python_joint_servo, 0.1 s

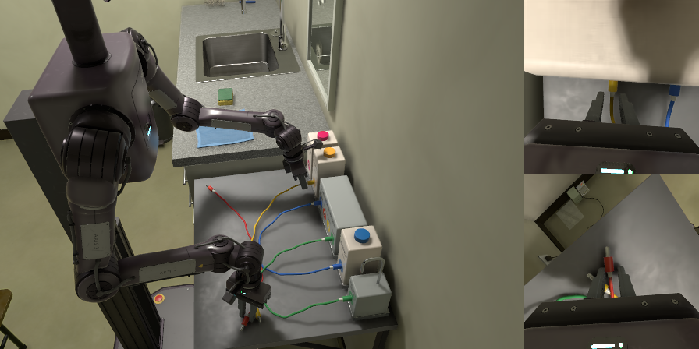R joints -18 12 -14 101 30 -88 110, 317 -267 15, -11 -18 -98, -83 55 -1, 20. L joints 20 16 -20 73 -45 -66 60, 560 182 59, 25 0 -97, -1 -100 0, 26. Torso joints 901. Base. Camera 337 -855 1057, 6 74 -67, 99 -12 -5
right.servo_j([-0.315, 0.216, -0.241, 1.754, 0.531, -1.544, 1.916])
right.gripper.move(0.020)
left.servo_j([0.349, 0.275, -0.342, 1.267, -0.781, -1.151, 1.054])
left.gripper.move(0.026)
torso.move(0.901)
base.move(0.000, 0.000, 0.000)

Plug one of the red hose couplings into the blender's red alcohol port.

right.servo_j([-0.299, 0.216, -0.260, 1.743, 0.535, -1.547, 1.928])
left.servo_j([0.349, 0.275, -0.341, 1.268, -0.782, -1.151, 1.055])
